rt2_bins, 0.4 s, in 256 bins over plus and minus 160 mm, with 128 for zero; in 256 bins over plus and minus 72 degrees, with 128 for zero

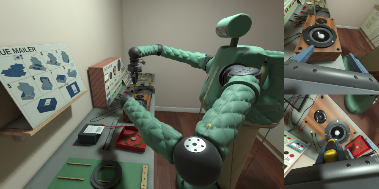R 697 -56 1122, 1 0 -100, -82 57 0, 29. L 639 103 985, -18 -83 -53, -98 22 0, 110. Base. Camera 495 952 1443, 13 -91 -40, -99 -14 1

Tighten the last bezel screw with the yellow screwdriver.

0 107 150 128 128 128 215 211 128 128 128 128 128 128 0 128 128 128
